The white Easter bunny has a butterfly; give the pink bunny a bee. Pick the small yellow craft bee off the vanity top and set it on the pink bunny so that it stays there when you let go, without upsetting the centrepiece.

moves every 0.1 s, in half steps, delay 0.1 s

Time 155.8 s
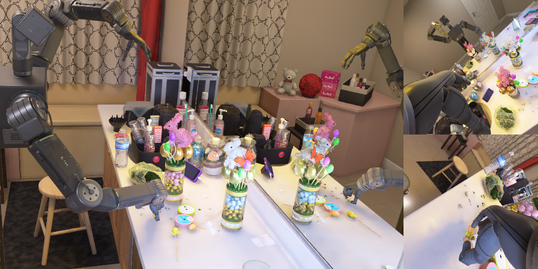C521 R480742627523597507469501595018t513518591i514560591m506537555r492535549l482534545e425684555 L446598684500600500405500470081t513510603i518411604m503410605r489410602l476412586e359566717

Rm500500503r500499502
Rt501501499r500500502l500500502
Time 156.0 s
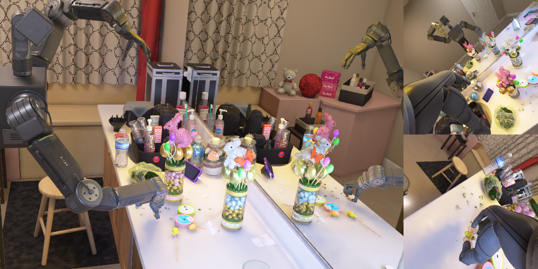C521 R480741627523597507469501595018t513518591i514560591m506537557r491534551l482534546e426684555 L446598684500600500405500470081t513510603i518411604m503411605r489410602l476412586e359566717

Rm500500502r500500502l500500502
Ri500498501
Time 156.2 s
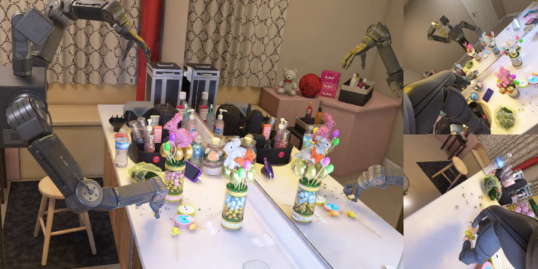C521 R480740627523597507469501595018t514518590i514560591m506537559r492534552l482533547e426684555 L446598684500600500405500470081t513510603i518411604m503410605r489410602l476412586e359566717

R500490500501500502500r500500501
R500474500501502502500m500500501r500500501
